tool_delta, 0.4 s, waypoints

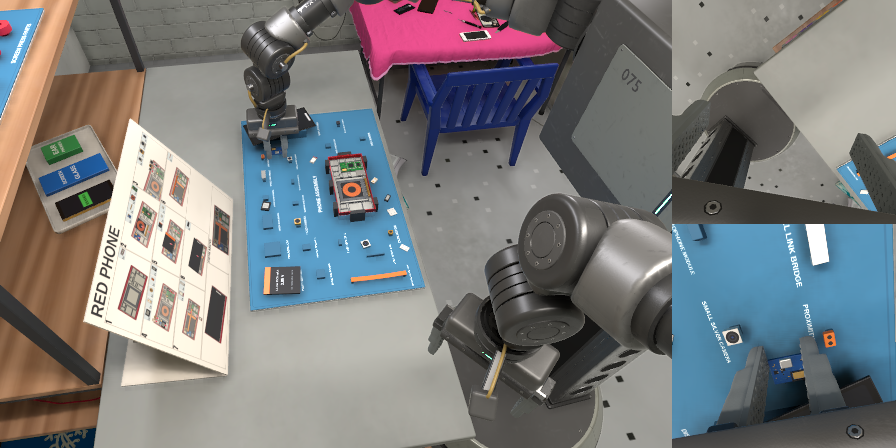R -139 816 822, 0 100 0, -99 0 -14, 26. L 178 592 206, 0 100 0, -76 0 65, 110. Base. Camera 836, 0 80 60, 100 0 0

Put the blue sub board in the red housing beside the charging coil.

R501499500500500500515 L500500500 B500500500
